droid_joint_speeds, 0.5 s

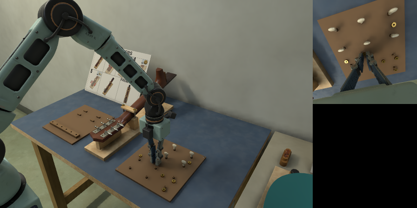R joints -2 43 -19 103 22 37 -36, 514 -110 21, 0 0 -100, 10 -99 0, 11. Torso joints 405. Base. Camera -5 -602 672, 64 59 -50, 67 -74 -2

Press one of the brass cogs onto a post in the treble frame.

[-0.03, -0.07, -0.03, 0.02, -0.03, 0.05, 0.03, 1.00, 0.000, 0.000, 0.000, 0.000]
